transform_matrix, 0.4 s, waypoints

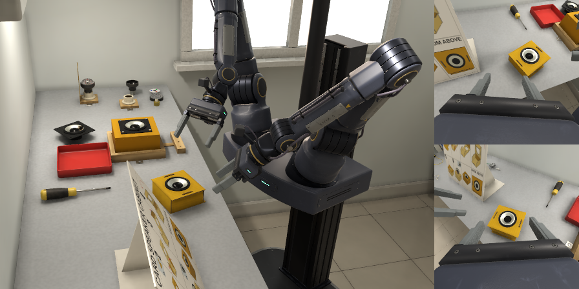R 374 -62 175, 73 32 -61, 40 -92 0, 100. L 409 123 136, 53 -49 -70, -68 -73 0, 70. Base. Camera 1112 1029 854, -53 -70 -47, -81 58 5
right matrix: 0.560 0.400 0.726 0.374 0.246 -0.917 0.315 -0.062 0.791 0.002 -0.611 0.175; gripper: 0.100
left matrix: 0.511 -0.679 0.528 0.409 -0.472 -0.734 -0.488 0.123 0.718 0.000 -0.696 0.136; gripper: 0.070
base: 0.000 0.000 0.000

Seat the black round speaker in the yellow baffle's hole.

done
